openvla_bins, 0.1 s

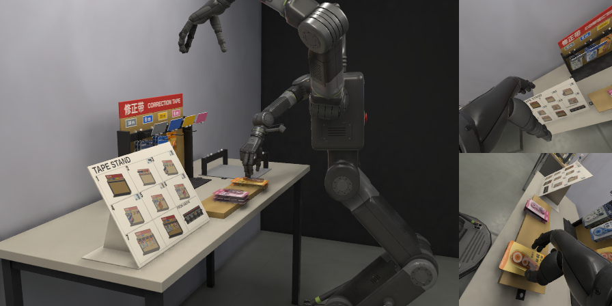R 101 70 2026, 1 98 19, -54 16 -82, 49, tips 15 15 124, 24 79 126, 7 79 125, -10 40 66, -21 39 59. L -73 -305 1421, 1 98 20, 97 4 -25, 96, tips 15 12 123, 21 -106 124, 4 -106 125, -13 -107 122, -28 -104 102. Base. Camera 542, -1 -98 -19

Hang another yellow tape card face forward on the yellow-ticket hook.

128 134 129 128 128 128 129 128 128 128 128 128 128 128 128 128 128 128 128 128 128 128 128 128 128 128 128 128 255 128 128 128 128 128 128 128 128 128 128 128 128 128 128 128 128 128 128
